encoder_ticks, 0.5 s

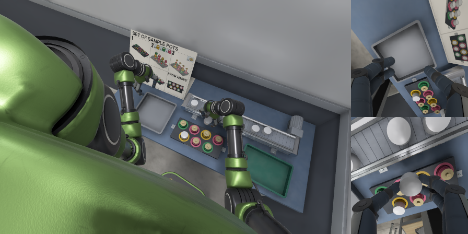R joints -31 11 87 31 -71 129, 484 89 115, 0 1 -100, -17 -98 -1, 31, tips 0 -24 144, 12 24 147, -12 24 146. L joints 41 1 115 36 -96 125, 426 431 202, 0 -1 -100, 91 -42 0, 53, tips 0 35 145, 12 -34 147, -12 -35 146. Torso joints 824. Base. Camera 85 35 928, 36 23 -91, 55 -84 0
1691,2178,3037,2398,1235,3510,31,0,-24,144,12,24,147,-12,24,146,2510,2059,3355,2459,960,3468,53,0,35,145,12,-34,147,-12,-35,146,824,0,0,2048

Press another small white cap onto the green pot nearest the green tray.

1705,1980,3222,2405,1234,3492,16,0,5,132,12,-1,138,-12,0,137,2509,2061,3352,2458,961,3468,53,0,36,145,12,-35,147,-12,-36,146,824,0,0,2048
